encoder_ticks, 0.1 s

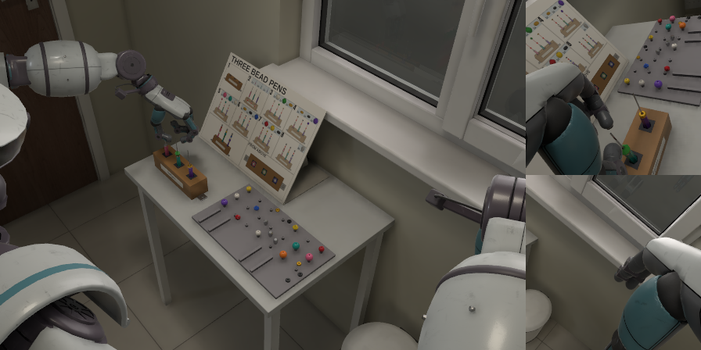R joints 63 103 -20 109 95 -64 16, 594 -582 1175, -1 0 -100, 100 0 -1, 119, tips 21 -14 152, 30 130 154, 6 130 155. L joints 105 61 -87 88 113 -52 -38, 759 326 858, -11 -9 -99, -58 82 -1, 10, tips 24 -36 133, 26 -80 135, 9 -54 93. Torso joints 416. Base. Camera -16 -640 1823, 57 47 -67, 64 -77 0
2761,3219,1821,3292,3134,1314,2232,119,21,-14,152,30,130,154,6,130,155,3240,2747,1056,3046,3331,1454,1615,10,24,-36,133,26,-80,135,9,-54,93,416,0,0,2048

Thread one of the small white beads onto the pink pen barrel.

2760,3217,1823,3291,3133,1313,2232,119,21,-14,152,30,130,154,6,130,155,3280,2739,1042,3063,3325,1443,1656,10,24,-37,133,26,-80,135,9,-54,93,416,0,0,2048
